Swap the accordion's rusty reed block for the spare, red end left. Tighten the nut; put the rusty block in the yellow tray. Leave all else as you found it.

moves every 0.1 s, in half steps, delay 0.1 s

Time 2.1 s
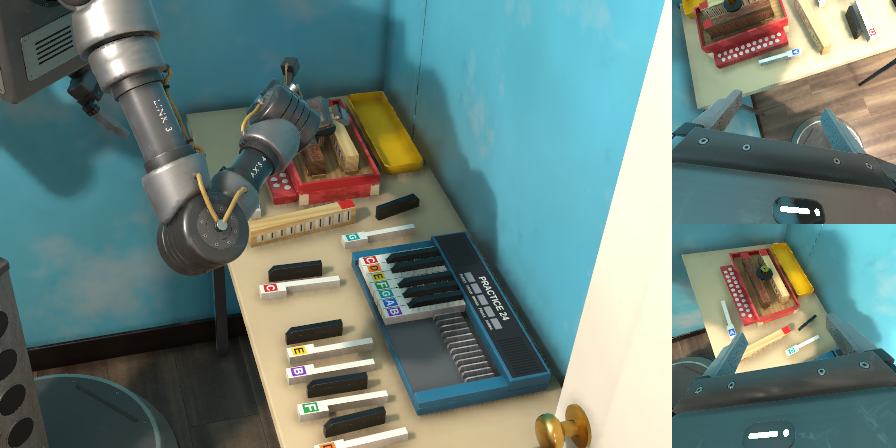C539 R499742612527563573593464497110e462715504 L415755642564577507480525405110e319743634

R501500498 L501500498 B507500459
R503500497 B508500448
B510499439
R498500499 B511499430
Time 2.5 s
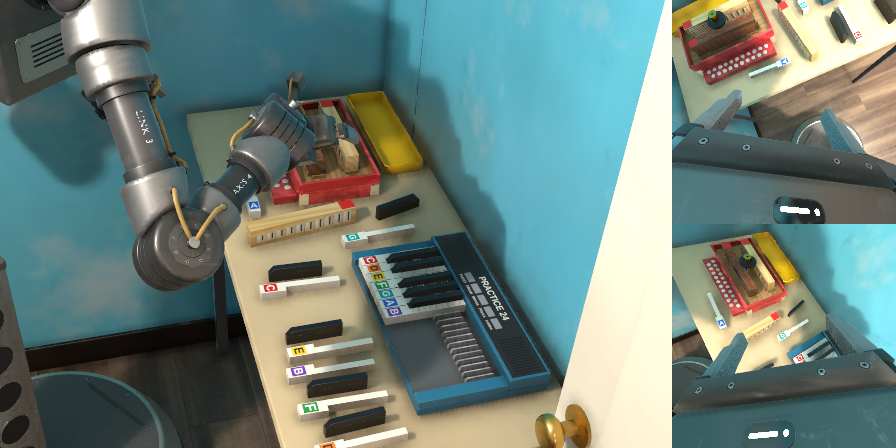C539 R504742597535563569592464486110e455715496 L424755637564577499469525408110e326743639

R498500499 L501500498 B512499426
Le502502501 B512499425
B512499425
B512499428
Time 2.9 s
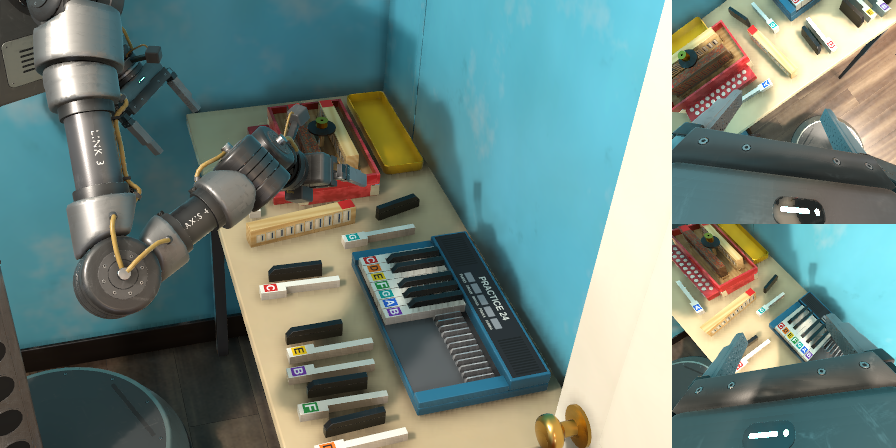C539 R507742569549563559587464466110e438715481 L438755625562577485450525417110e343743650

B511499434
B509499443
B507500454
B505500466
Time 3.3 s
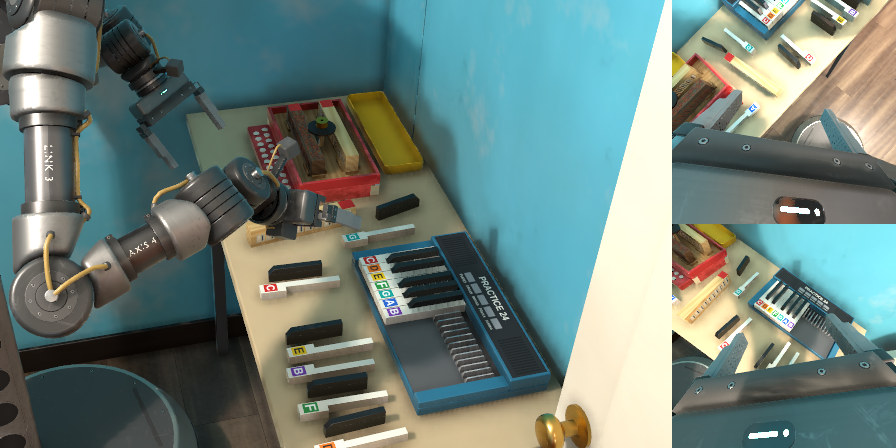C539 R504742543560563548578464450110e416715470 L449755612558577473434525429110e362743656

L497498503 B503500480
R500500503 Le500500503
hold
L500500503
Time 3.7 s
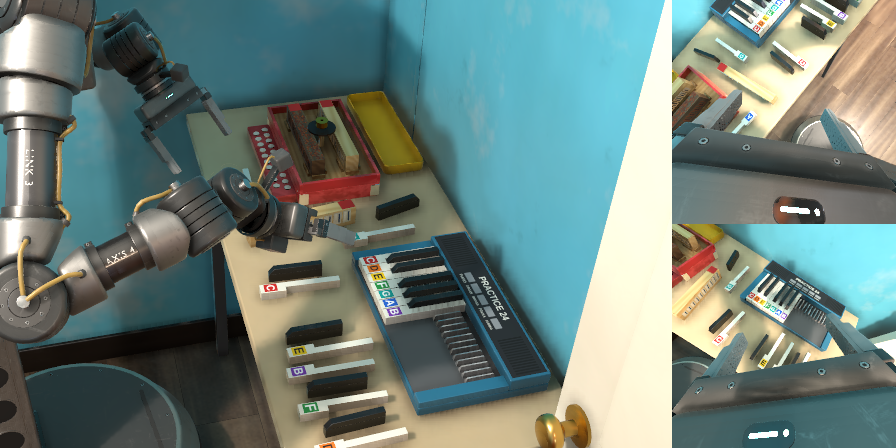C539 R503742539562563546577464447110e412715469 L450754610557577471431525432110e365743656

R500500503
hold
hold
hold
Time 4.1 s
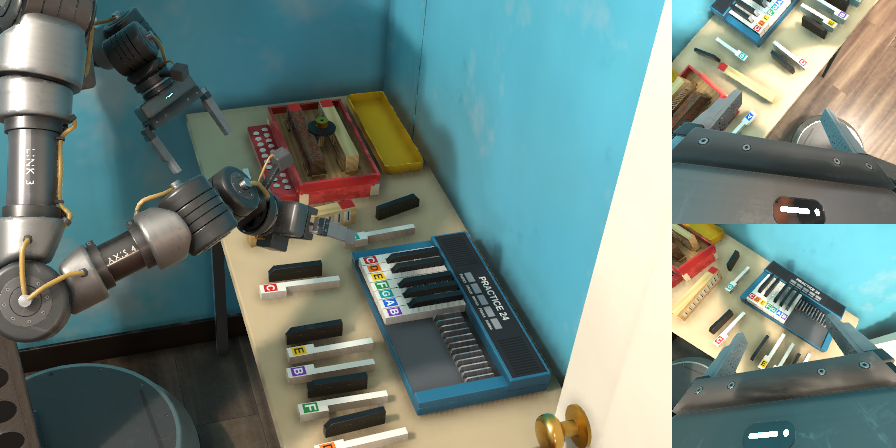C539 R503742539562563546577464447110e413715469 L450755610557577471432525431110e365743656

hold
hold
R500508500e500508500 L500508500e500508500
R500522500e500522500 L500520500e500522500
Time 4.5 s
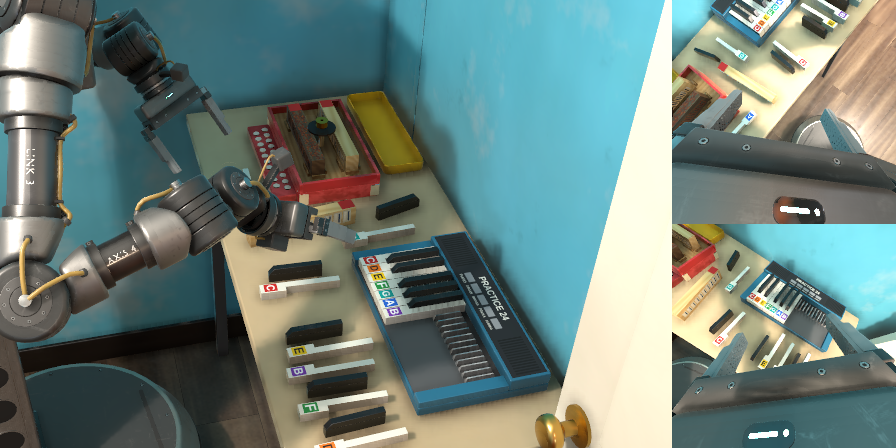C539 R503742539562563546577464447110e413715469 L450755610557577471432525431110e365743656

R500534500e500536500 L500536500e500536500
R500544500e499544502 L500546500e507542519
R500554500e495552506 L500556500e516542551
R499558502e493554508 L500558500e516542554
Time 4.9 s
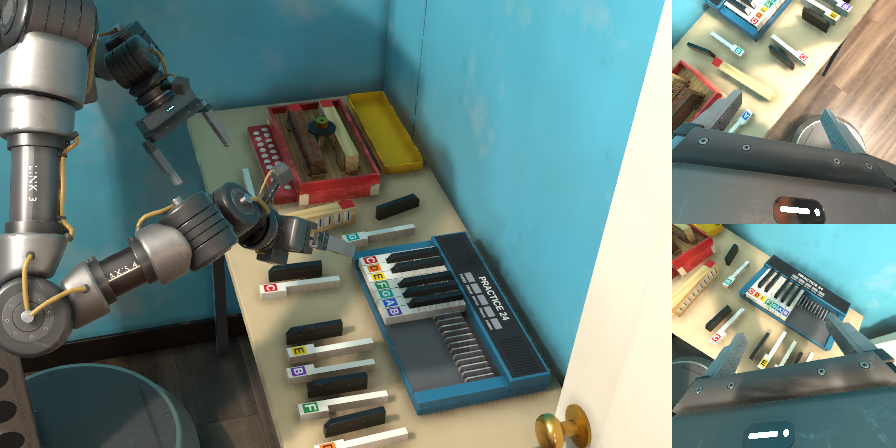C539 R503750539562563546577464447110e412721470 L450762610557577471431525432110e365749657

R500550503e497550503 L499554502e505546518
R500546500e500546500 L500550500e500546500
R500546497e501546498 L500546497e497548492
R498550499e499548502 L500550497e502546501
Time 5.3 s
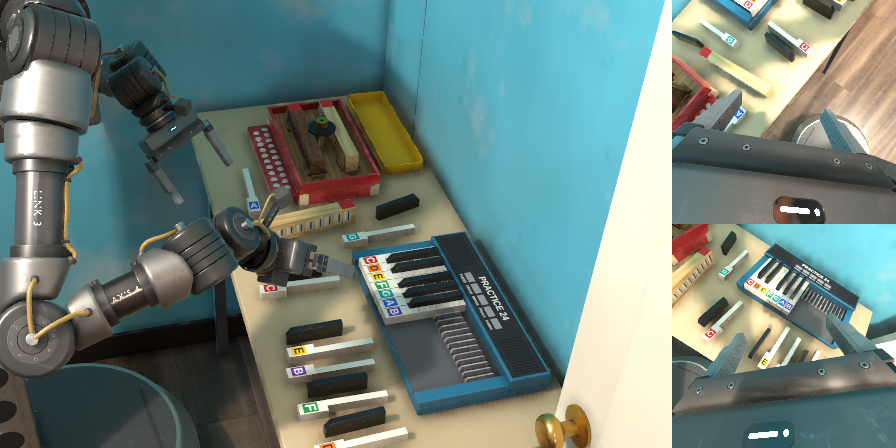C539 R503761539562563546577464447110e412732471 L450773611556577470431524432110e367759664

R500548503e499548502 L498550499e502546504
R500550503e499548502 L500552503e503546505
R500546500e500546500 L499548502e500548494
R498546499e501546498 L500546500e498548490
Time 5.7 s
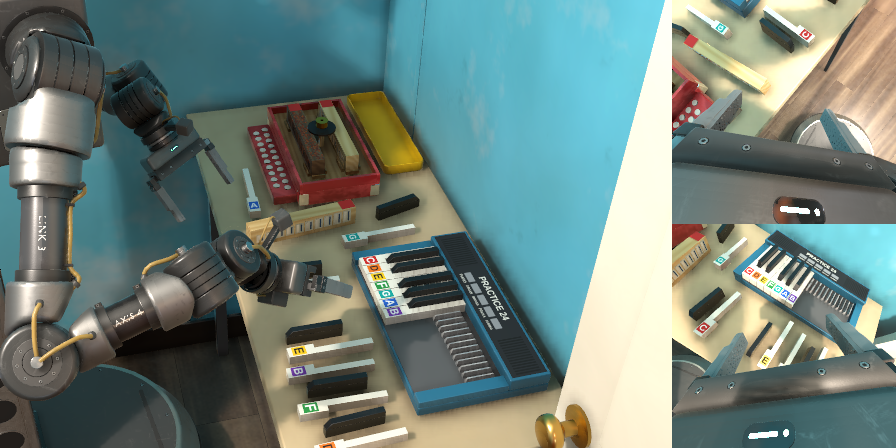C539 R503771539562563546577464447110e412742471 L450783611556577470431524432110e367769664

R500546500e500546500 L500548497e500548494
R500544500e503544497 L500546500e494548479
R502534501e509538492 L500536500e482550439
R500522500e507524492 L500522500e484534446
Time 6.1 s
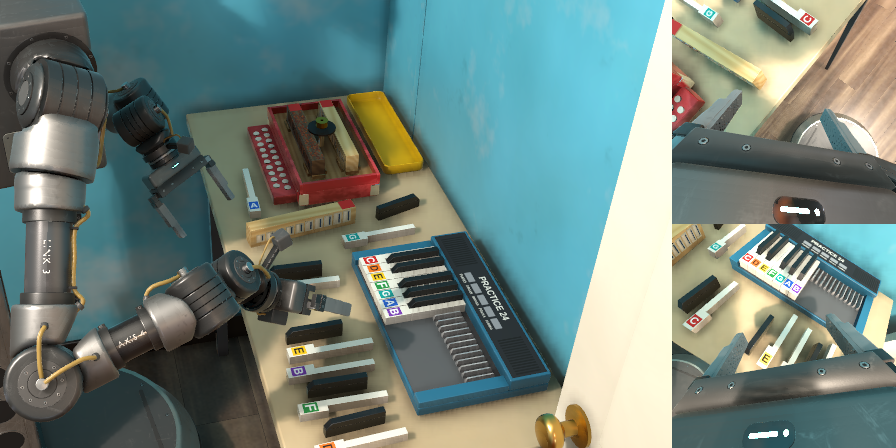C539 R503780539562563546577464447110e412752470 L450793611557577470431524432110e367779662

L498508499e494512479
Le502500501
hold
hold
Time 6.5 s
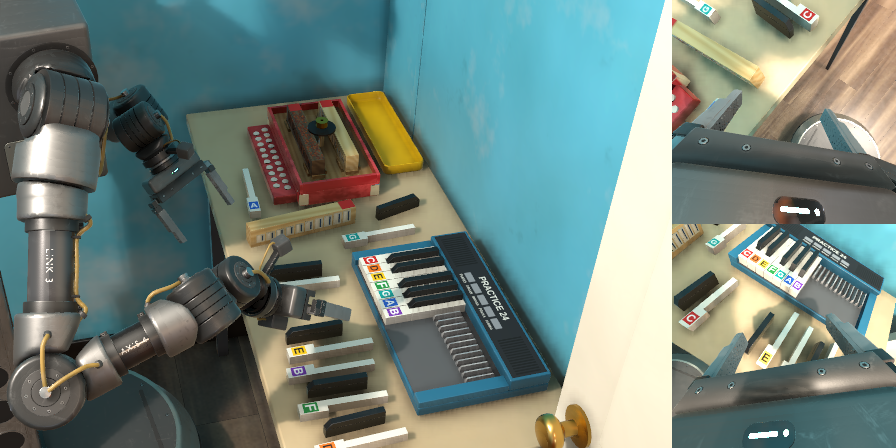C539 R503782539562563546577464447110e413755469 L450794610557577471432525431110e365783655

hold
L514498505494506498460e535498499
L528496511490514496460e559494539
L534496516489518498460e559490576
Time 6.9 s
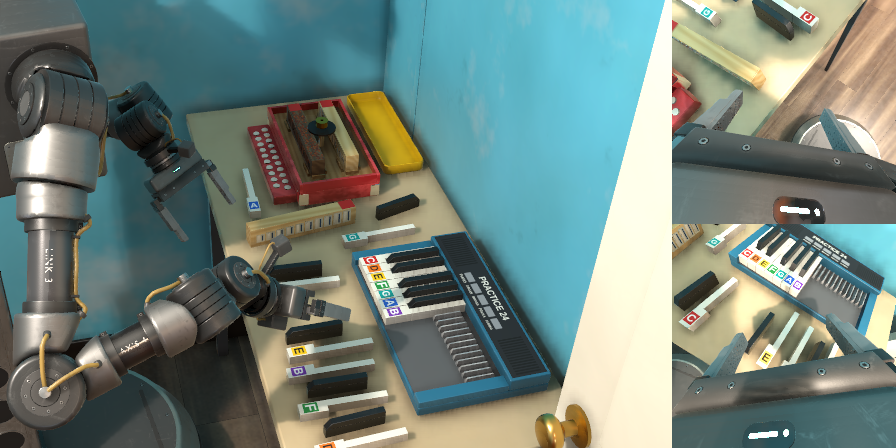C539 R503782539562563546577464447110e413755469 L452794611557574465429524434094e371783658

L545486521492514501460e588474606
L566466528495508503460e640448625
L577456533501500508468e675412637
L570458532508492512500e683374631
